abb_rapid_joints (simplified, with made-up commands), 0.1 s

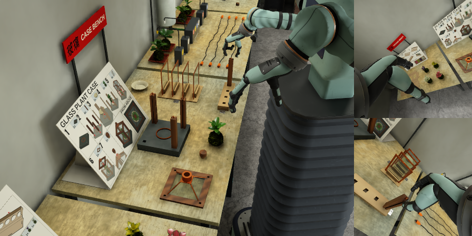R joints -39 30 23 130 52 -73 36, 212 -458 189, 0 0 -100, 94 -35 0, 21, tips 13 16 104, 13 63 105, 5 36 62. L joints -17 98 45 119 121 -93 59, 351 406 538, 0 0 -100, -100 0 0, 81, tips 13 10 103, 18 -89 104, 3 -89 105. Torso joints 429. Base. Camera 560 1046 1007, -5 -79 -61, -100 8 -2
T_ROB_R: MoveAbsJ [-39.1,30.4,23.2,130.5,52.5,-72.9,36.2], v10, fine, tool0;
T_ROB_R: g_MoveTo 21.0;
T_ROB_R: Set_thumb [12.9,15.9,104.3];
T_ROB_R: Set_index [12.7,62.9,105.1];
T_ROB_R: Set_middle [5.3,36.3,62.0];
T_ROB_L: MoveAbsJ [-16.8,97.7,44.6,119.1,120.7,-93.2,58.8], v10, fine, tool0;
T_ROB_L: g_MoveTo 80.6;
T_ROB_L: Set_thumb [12.7,10.3,103.3];
T_ROB_L: Set_index [17.8,-89.0,104.3];
T_ROB_L: Set_middle [3.5,-89.5,105.3];
Set_torso [428.6];
Set_base [0.0,0.0,0.0];

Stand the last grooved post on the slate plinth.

T_ROB_R: MoveAbsJ [-38.8,28.9,21.6,128.1,50.0,-70.0,33.9], v100, fine, tool0;
T_ROB_R: g_MoveTo 20.7;
T_ROB_R: Set_thumb [12.9,15.4,104.4];
T_ROB_R: Set_index [12.6,62.3,105.8];
T_ROB_R: Set_middle [5.2,36.6,61.8];
